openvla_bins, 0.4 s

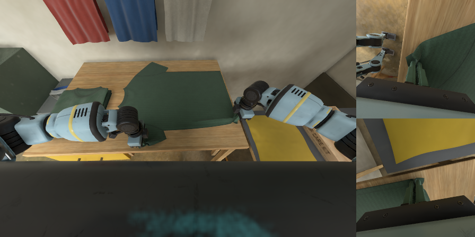R 318 2 659, 0 54 84, 4 84 -54, 4. L -175 116 586, 0 54 84, -3 -84 54, 4. Base. Head 0 57. Camera 1351, 0 -54 -84

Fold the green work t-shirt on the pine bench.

128 139 109 123 128 128 0 128 139 110 123 128 128 0 128 128 128 128 128
